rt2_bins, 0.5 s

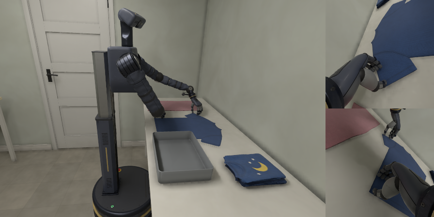R 279 174 22, 0 0 -100, 100 6 0, 41, tips 15 19 124, 21 75 125, 4 75 125, -12 75 122, -28 77 109. L 624 246 21, -1 0 -100, -54 84 0, 40, tips 15 -19 124, 21 -74 125, 4 -75 125, -12 -75 122, -27 -78 109. Base. Camera 135 -1159 592, 12 93 -35, 99 -12 4

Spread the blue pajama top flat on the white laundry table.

0 128 128 124 128 128 128 148 128 128 128 128 128 128 128 128 128 128 128 128 128 128 128 128 127 126 128 128 128 148 128 128 128 128 128 128 128 128 128 128 128 128 128 128 128 128 128 128
